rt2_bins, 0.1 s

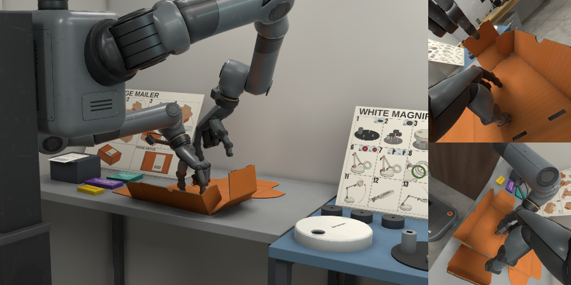R 510 -68 153, -1 -26 -97, 3 96 -26, 51, tips 17 -1 123, 28 90 124, 6 43 74, -13 40 66. L 547 42 19, 0 0 -100, -4 100 0, 40, tips 15 -10 124, 27 -89 125, 6 -44 75, -13 -40 67. Base. Camera -764 -1061 494, 77 61 -19, 62 -79 1

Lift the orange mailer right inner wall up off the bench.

0 128 133 130 138 128 130 121 128 129 128 128 128 128 128 128 128 128 128 128 128 128 133 128 128 128 155 128 129 128 128 128 128 128 128 128 128 128 128 128 128 128
